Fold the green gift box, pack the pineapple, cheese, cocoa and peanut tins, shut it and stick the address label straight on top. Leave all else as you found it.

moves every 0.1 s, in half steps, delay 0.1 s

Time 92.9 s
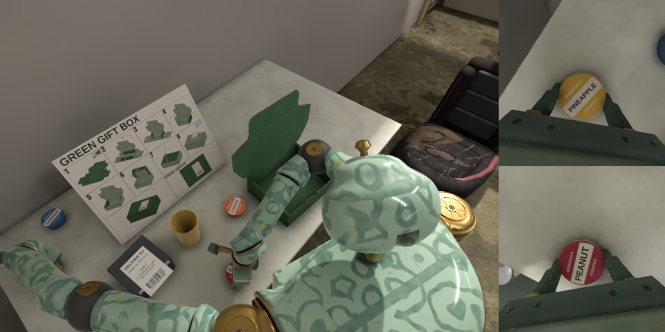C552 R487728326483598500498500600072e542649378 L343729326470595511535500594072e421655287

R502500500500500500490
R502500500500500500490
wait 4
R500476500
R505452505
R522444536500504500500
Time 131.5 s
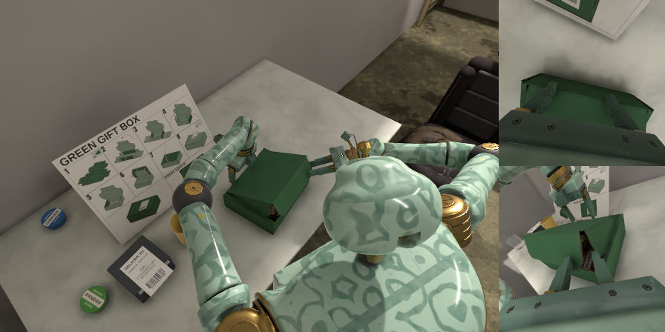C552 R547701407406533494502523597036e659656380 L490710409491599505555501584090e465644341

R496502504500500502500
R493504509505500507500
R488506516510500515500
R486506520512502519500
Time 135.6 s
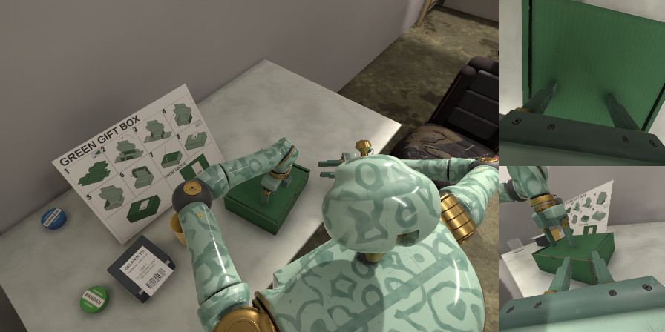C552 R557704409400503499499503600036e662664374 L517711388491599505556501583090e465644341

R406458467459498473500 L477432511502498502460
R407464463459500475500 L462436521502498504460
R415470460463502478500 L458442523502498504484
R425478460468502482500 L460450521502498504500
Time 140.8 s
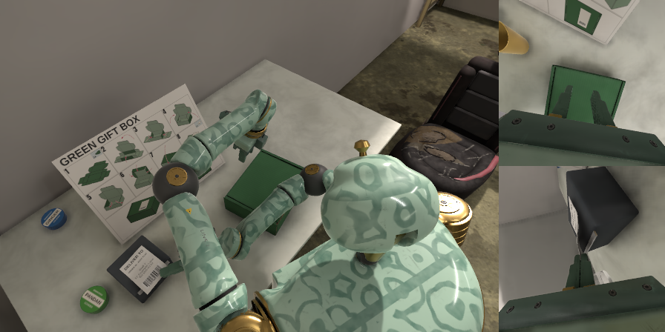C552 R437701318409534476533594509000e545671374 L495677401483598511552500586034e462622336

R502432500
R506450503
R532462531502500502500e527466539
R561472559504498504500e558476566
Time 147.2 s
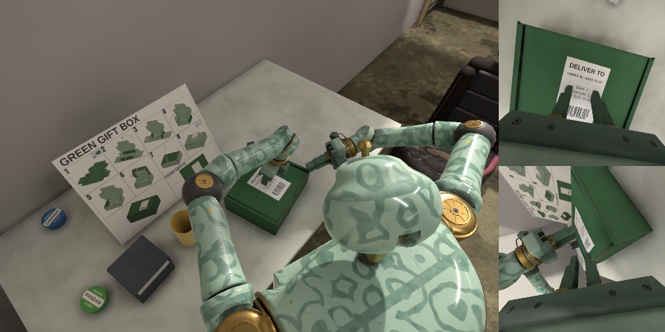C552 R546698406411532468530595511013e649645391 L513707399482598511551500586034e471640343

R514500531 L502528498
L500526498
R500498500500500500500 L500514498
R500500500 L500510498
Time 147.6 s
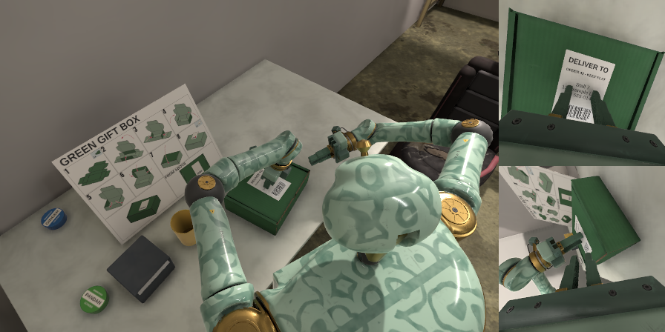C552 R549698413411532468530595511013e648645392 L515711399482598511551500586034e473642344

L504490496
L511472491
L537470476
L560486463e523498507
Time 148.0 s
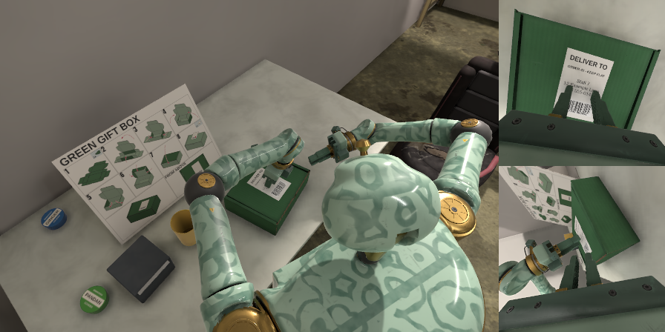C552 R549699414411532468530595511013e647645392 L517707397482598511551500586034e473640344

L545506473
L515524490
L500530500
L498530500
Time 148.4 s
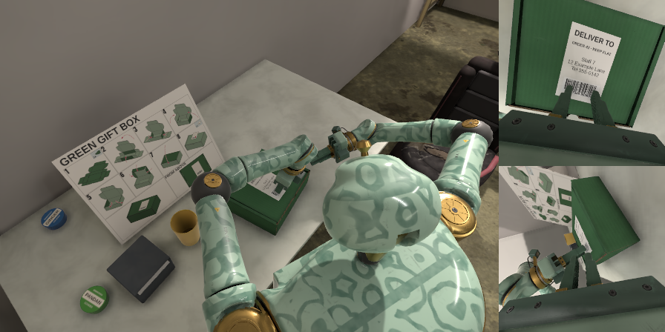C552 R549698414411532468530595511013e648645392 L524709393482598511551500586034e476641345

L500516500
hold
hold
hold
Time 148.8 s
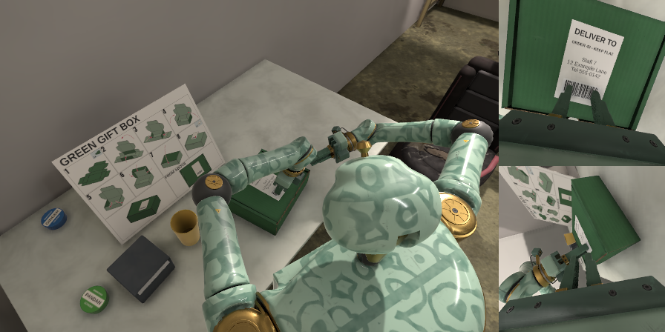C552 R549698413411532468530595511013e648645392 L524711393482598511551500586034e476643345

R508492515500500500537 L500474498
R518486530 L499436494500500500516
R522480534 L490416479
R520480532 L477420460
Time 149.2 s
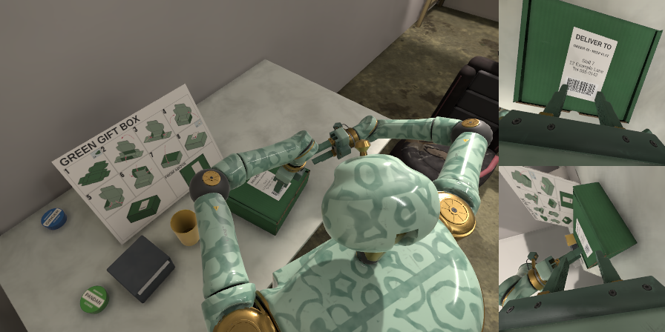C552 R552697418411532468530595511050e648645392 L524703392482598510551500586050e476639345

R518482532 L468430447
R518482534 L463436440
R520482534 L462444434
R520484530 L462452436500500500500
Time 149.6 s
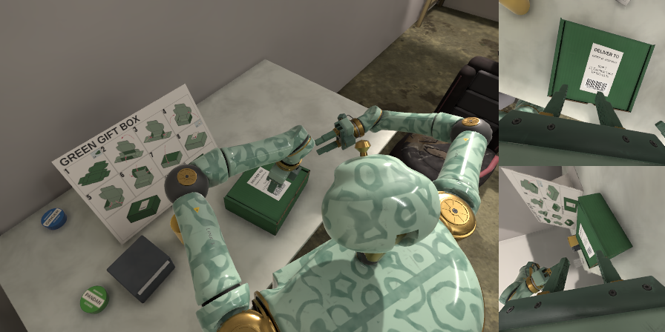C552 R556693425411532468530595511050e647644392 L517688381482598511551500586050e465628339

R512490517 L475470459
L490490485
hold
hold
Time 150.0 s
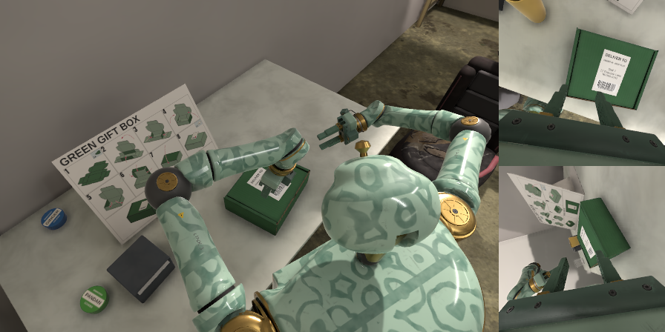C552 R558691429411532468530595511050e646644393 L512683374482598511551499586050e458623334

hold
hold
hold
R500500498
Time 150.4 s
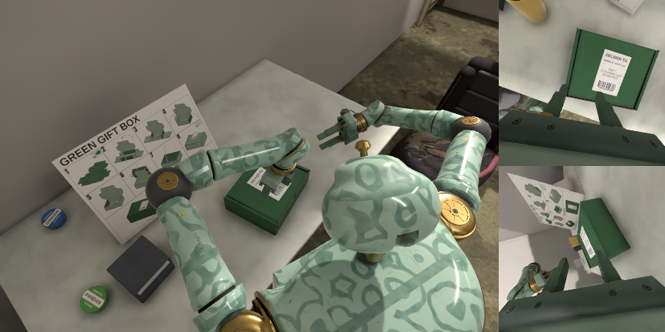C552 R558691429411532468530595511050e646644393 L512683374482598511551500586050e458623334

hold
hold
R500498498
hold
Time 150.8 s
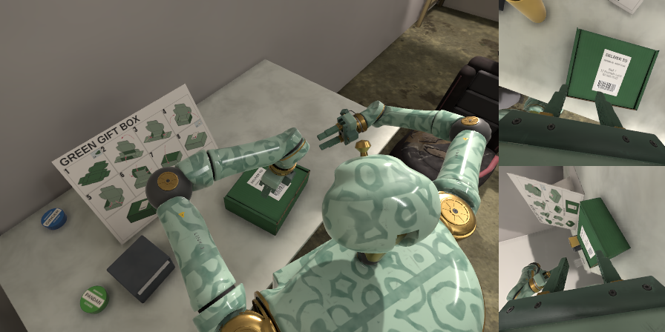C552 R558691428411532468530595511050e646644393 L512683374482598511551500586050e458623334

hold
hold
hold
hold
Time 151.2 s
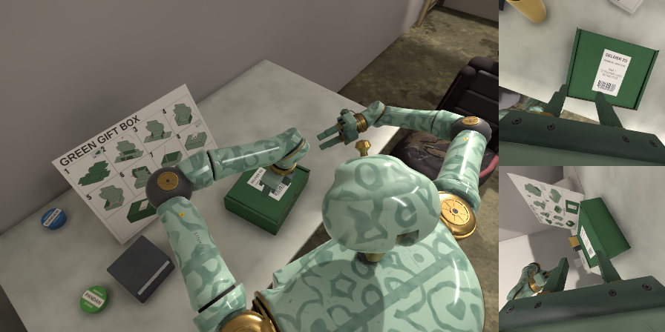C552 R558691428411532468530595511050e646644393 L513683374482598511551500586050e458623334

done
